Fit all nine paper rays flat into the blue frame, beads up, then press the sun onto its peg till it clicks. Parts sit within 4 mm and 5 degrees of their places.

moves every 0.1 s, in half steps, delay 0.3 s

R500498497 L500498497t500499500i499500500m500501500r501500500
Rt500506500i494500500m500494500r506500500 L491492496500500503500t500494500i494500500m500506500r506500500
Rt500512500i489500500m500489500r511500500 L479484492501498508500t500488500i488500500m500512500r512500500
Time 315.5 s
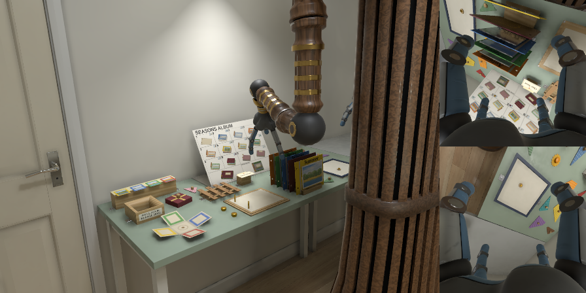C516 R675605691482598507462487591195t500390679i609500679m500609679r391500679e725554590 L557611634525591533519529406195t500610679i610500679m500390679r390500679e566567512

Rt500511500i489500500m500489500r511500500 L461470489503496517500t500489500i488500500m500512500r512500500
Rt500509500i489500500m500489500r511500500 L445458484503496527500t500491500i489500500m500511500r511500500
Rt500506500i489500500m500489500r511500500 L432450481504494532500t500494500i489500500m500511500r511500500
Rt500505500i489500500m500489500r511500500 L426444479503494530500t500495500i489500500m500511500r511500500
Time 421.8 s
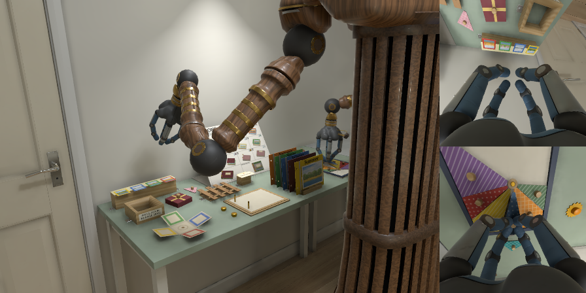C516 R640654703494600497403495525008t500488677i514500679m501515679r487499678e734549666 L437592602454585527501531405024t500522679i522500679m500478679r479500679e490581493

hold
hold
hold
hold
R498498499
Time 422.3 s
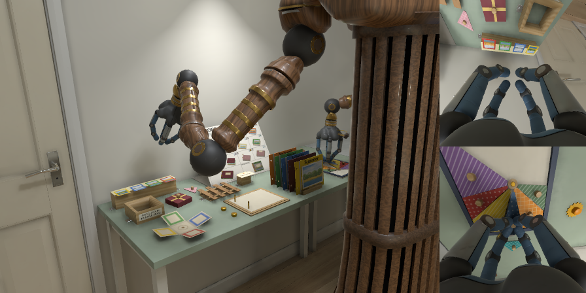C516 R639654703494600497403495524008t500488678i514500679m501515679r487500678e734549666 L437592602454585527501531405024t500522679i522500679m500478679r479500679e490581493

hold
Rt501511494i480503488m501479488
Rt501510494
Rt501510494
R501500498502500501500t501510494m501478487
R502508501505502504500t501510494
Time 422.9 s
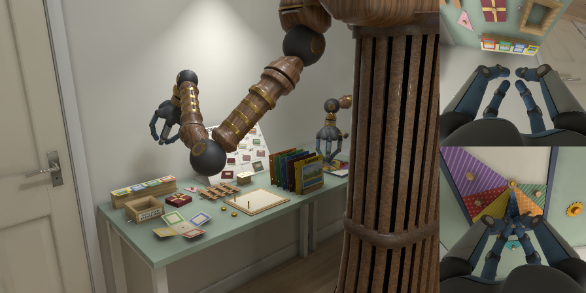C516 R639654703494600497403495524008t500488678i514500679m501516679r487500678e734549666 L437592602454585527501531405024t500522679i522500679m500478679r479500679e490581493

R503514502508504503500t501510494
R503514502506504502500t501510494
R500512500t502510494
R501510498t502510494
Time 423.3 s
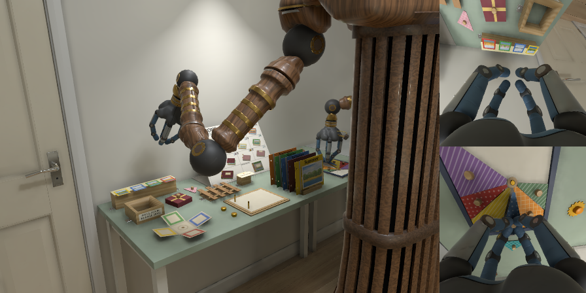C516 R639656703493600500404493526008t500488678i514500679m501516679r487500678e735551664 L437592602454585527501531405024t500522679i522500679m500478679r479500679e490581493

R501506498t502510494
R502502497t502510494
R504500495t502510494
R505500494t502510494
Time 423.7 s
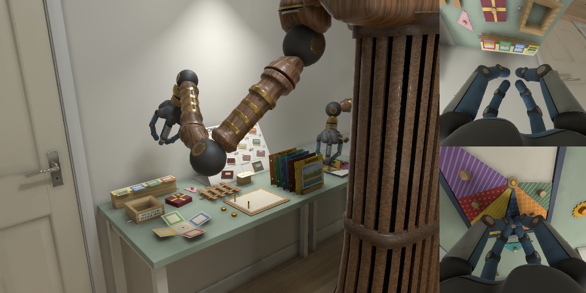C516 R639659704492600501404492526008t500488678i514500679m501516679r487500678e735552664 L437592602454585527501531405024t500522679i522500679m500478679r479500679e490581493

R504500491t502510494
R505500494t502510494
R504500495498500499500t502510494
R501502498494500498500t502509494m500478487
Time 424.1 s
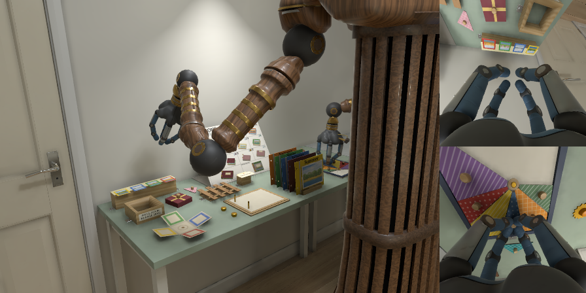C516 R640659703492600501404492526008t500488678i514500679m501516679r487500678e736553663 L437592602454585527501531405024t500522679i522500679m500478679r479500679e490581493

R500502500494500498500t502509494i479502487
R500500500497500498500t502509494
R500500500t502509495i480502488
R499498502498500499500t502509494m500478486
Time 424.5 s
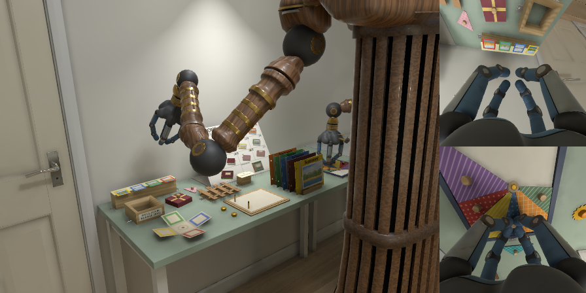C516 R640660702493600498404494527008t500488677i514500679m501516679r487500678e734553664 L437592602454585527501531405024t500522679i522500679m500478679r479500679e490581493

Rt502509495
R500498500t502509494
R501500498t502509495m500479487r519504488
R501502498t502509495
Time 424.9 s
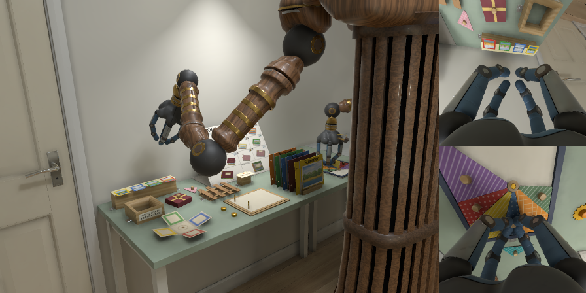C516 R640660703494600497404495527008t500488677i514500679m501516679r487500678e733552665 L437592601454585527501531405024t500522679i522500679m500478679r479500679e490581493

Rt502509495
Rt502509495
Rt502509495i480503488
Rt502509495
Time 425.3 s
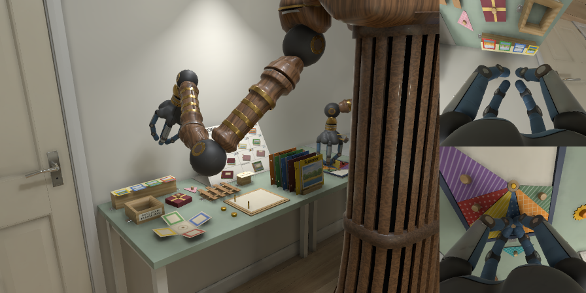C516 R640660703494600497404495527010t500487678i515500679m501516679r486500678e733553665 L437592601454585527501531405024t500522679i522500679m500478679r479500679e490581493

Rt502509495
Rt502509495
Rt502509495
Rt502509495
Rt502509495
Rt502507496i485502491m500484491r515503491
Rt501502498i495501497m500494497r505501497
Rt500499500i501500500m500501500r499500500
R501498498t500499500i501500500m500501500r499500500
Rt500498500i502500500m500502500r498500500e496496505
Rt500498500i502500500m500502500r498500500
R500498500t500495500i505500499m500505499r494500500
Rt500494500
Rt500495501i504500500m499503500
hold
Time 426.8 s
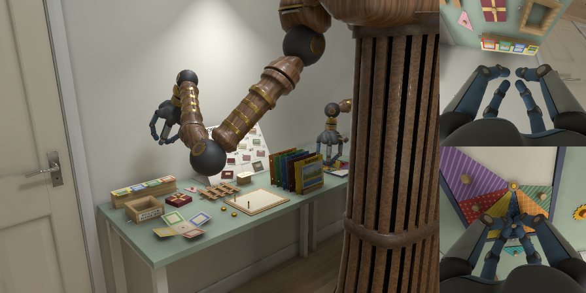C516 R640660703494600497404495527015t500484678i517500679m501519679r484500678e733552665 L437592602454585527501531405024t500522679i522500679m500478679r479500679e490581493

Rr499500501
R501496498m500499500
R501490498t500499501
R500480500t500499500
R498466506502498501500
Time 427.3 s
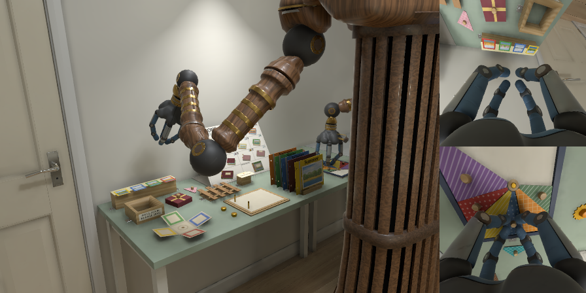C516 R640660703494600497404495527024t500479679i521500679m500522679r479500679e733552665 L437592601454585527501531405024t500522679i522500679m500478679r479500679e490581493

R494454518504498501500
R489444539514498501500
R484436555524498500500e498464520
R483436564533498502500e505466514
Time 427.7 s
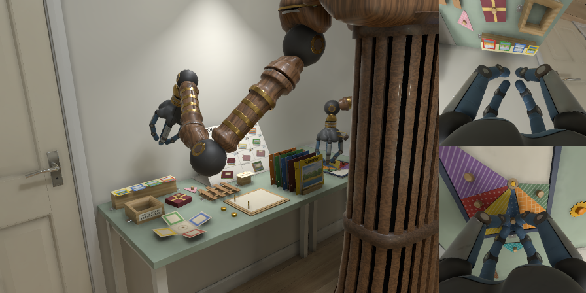C516 R639653705494600499404495526024t500478679i522500679m500522679r479500679e734549666 L437592602454585527501531405024t500522679i522500679m500478679r479500679e490581493

R481434568541498505500e506478505
R481434568543498506500e506486502
R482436569538498505500e502488504
R481436570526498504500e489480515
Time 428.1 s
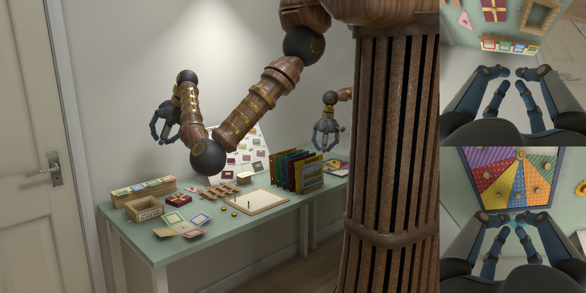C516 R635638720492597523403487522024t500478679i522500679m500522679r479500679e735542669 L437592602454585527501531405024t500522679i522500679m500478679r479500679e490581493

R480436572516496502500
R482436573510496500500
R482434573
R482434573497498498500
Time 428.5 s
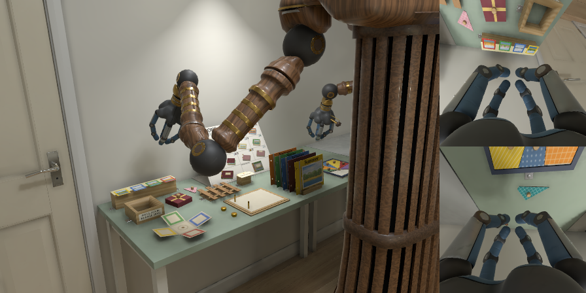C516 R631625735489591541403481517024t500478679i522500679m500522679r479500679e733536672 L437592601454585527501531405024t500522679i522500679m500478679r479500679e490581493

R482434573486496495500
R482434576476496492500e426436555
R480434575467496491500
R480440565466498493500
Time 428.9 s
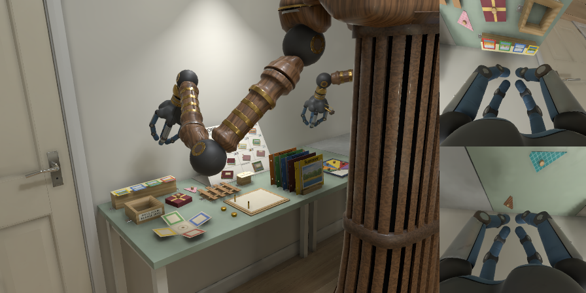C516 R627611752490591540403482515024t500478679i522500679m500522679r479500679e725527680 L437592602454585527501531405024t500522679i522500679m500478679r479500679e490581493

R483450554469498492500
R486454549474498491500
R488454548480498493500
R489456546485498494500
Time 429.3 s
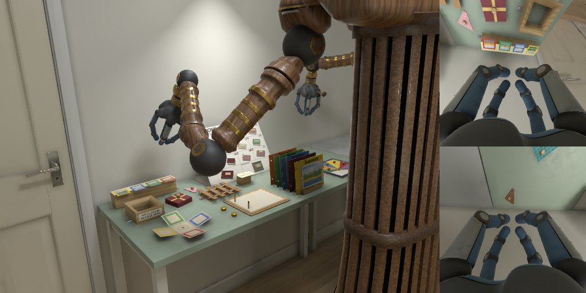C516 R622598767495599516402492516024t500478679i522500679m500522679r479500679e704516691 L437592602454585527501531405024t500522679i522500679m500478679r479500679e490581493

R493466534491498496500
R495478521
R500488510
hold
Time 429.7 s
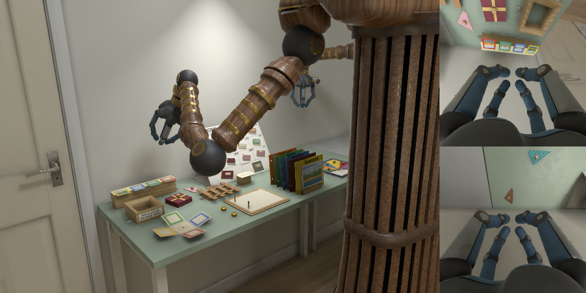C516 R619589777499600500401499514024t500478679i522500679m500522679r479500679e685512696 L437592602454585527501531405024t500522679i522500679m500478679r479500679e490582493

hold
hold
R503500500
R501506498e486502502 L501506498e496504505
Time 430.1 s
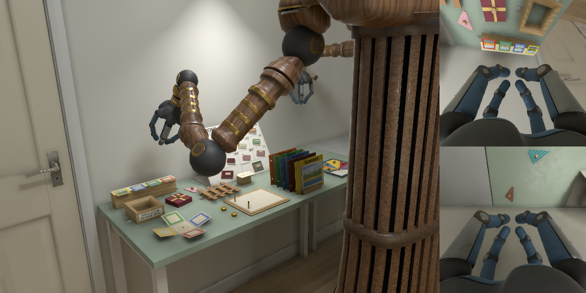C516 R619587779500600500401500514024t500478679i522500679m500522679r479500679e683511696 L437592601454585527501531405024t500522679i522500679m500478679r479500679e490582493

R501518498e486514502 L501518498e496516505
R501528498e487532501 L501530498e495530506
R502540497e487544501 L501540498e498540506
R502550497e487550501 L501548498e502544504
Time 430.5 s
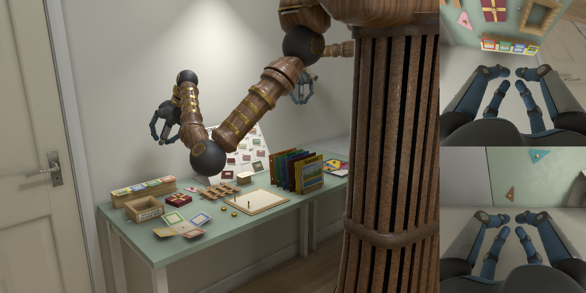C516 R619588779500600500401500514024t500478679i522500679m500522679r479500679e683512696 L437593601454585527501531405024t500522679i522500679m500478679r479500679e490583493

R502548497e487548501 L501546498e502544504
R502540497e487544501 L504540498e498540506
R502536497e487542501 L504536498e496538505
R501536498e486542502 L501538498e496538505
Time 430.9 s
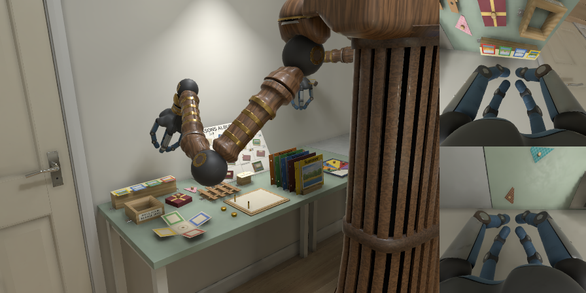C516 R619599779500600500401500514024t500478679i522500679m500522679r479500679e683522696 L436603601454585527501531405024t500522679i522500679m500478679r479500679e491593492

R501538498e486542502 L501538498e496538505
R501538498e487542501 L501538498e496538505
R502536497e487542501 L501536498e496538505
R502534497e489540502 L501534498e494536505
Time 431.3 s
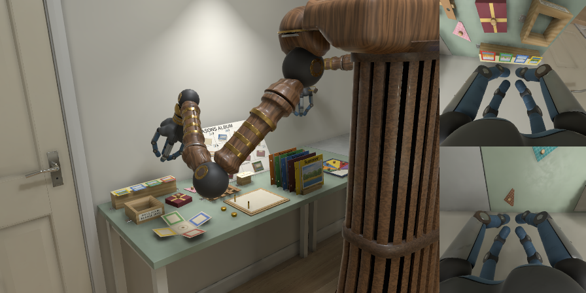C516 R619607779500600500401500514024t500478679i522500679m500522679r479500679e683531696 L437612601454585527501531405024t500522679i522500679m500478679r479500679e491602492

R502536497e487542501 L501536498e496538505
R501536498e487542501 L501536498e496538505
R501536498e487542501 L501536498e495538504
R501530498e489538502 L501532498e491536506
